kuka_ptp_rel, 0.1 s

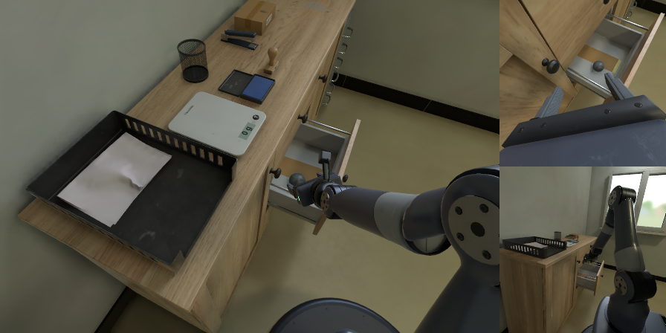R joints 53 32 112 11 -7 158, 354 -401 343, 40 -57 -72, -71 -69 16, 83. Torso joints 253. Camera 336 58 998, 23 -54 -81, -91 -42 3

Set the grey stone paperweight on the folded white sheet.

PTP_REL {A1 0.85, A2 3.87, A3 -3.15, A4 -0.26, A5 -0.02, A6 0.46}
GRIP(84.6)
